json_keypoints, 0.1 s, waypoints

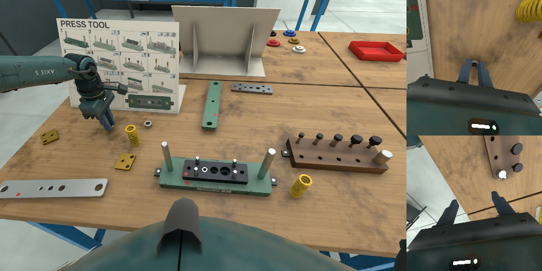R 269 -500 1042, 0 0 -100, 95 -32 0, 76. L 597 272 870, 0 0 -100, -98 18 0, 18. Base. Head -5 48. Camera 108 -7 1326, 67 -6 -74, -9 -100 0
{"right": {"points": [269.8, -500.0, 1162.0, 223.8, -484.9, 1042.1, 315.0, -516.1, 1042.0]}, "left": {"points": [596.9, 271.4, 990.2, 577.9, 274.9, 870.3, 615.8, 268.1, 870.2]}, "base": [0.0, 0.0, 0.000], "head": [-0.087, 0.837]}

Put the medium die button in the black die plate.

{"right": {"points": [271.1, -499.3, 1162.2, 225.1, -484.6, 1042.3, 316.2, -515.7, 1042.2]}, "left": {"points": [596.9, 271.3, 994.2, 587.0, 273.3, 874.3, 606.7, 269.7, 874.2]}, "base": [0.1, -0.2, 0.000]}
